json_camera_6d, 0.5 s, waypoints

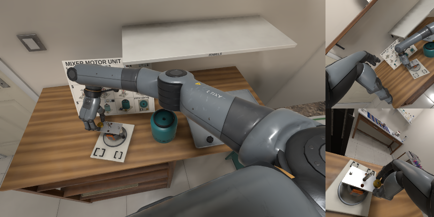R -282 67 651, -1 60 80, -35 75 -56, 26, tips 17 23 124, 25 66 125, 6 65 125, -13 41 67. L -423 -48 163, -1 60 80, -1 80 -60, 96, tips 17 13 122, 29 -106 123, 6 -107 125, -18 -107 121. Base. Head -20 54. Camera 1590, 0 -59 -80
{"right": {"position": [-0.282, 0.067, 0.651], "rotation": [0.935, 0.288, -0.205, -0.354, 0.749, -0.561], "gripper": 0.026, "thumb": [0.017, 0.023, 0.124], "index": [0.025, 0.066, 0.125], "middle": [0.006, 0.065, 0.125], "ring": [-0.013, 0.041, 0.067]}, "left": {"position": [-0.423, -0.048, 0.163], "rotation": [1.000, 0.012, 0.002, -0.009, 0.803, -0.596], "gripper": 0.096, "thumb": [0.017, 0.013, 0.122], "index": [0.029, -0.106, 0.123], "middle": [0.006, -0.107, 0.125], "ring": [-0.018, -0.107, 0.121]}, "base": [0.000, 0.000, 0.000], "head": [-0.343, 0.935]}

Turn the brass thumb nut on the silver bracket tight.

{"right": {"position": [-0.280, 0.067, 0.652], "rotation": [0.869, 0.400, -0.293, -0.496, 0.700, -0.515], "gripper": 0.000, "thumb": [0.019, 0.050, 0.116], "index": [0.024, 0.052, 0.120], "middle": [0.006, 0.054, 0.120], "ring": [-0.013, 0.041, 0.062]}, "left": {"position": [-0.422, -0.048, 0.163], "rotation": [1.000, 0.012, 0.002, -0.009, 0.804, -0.595], "gripper": 0.096, "thumb": [0.017, 0.013, 0.122], "index": [0.029, -0.106, 0.123], "middle": [0.006, -0.107, 0.125], "ring": [-0.018, -0.107, 0.121]}, "base": [0.000, 0.000, 0.000], "head": [-0.343, 0.935]}
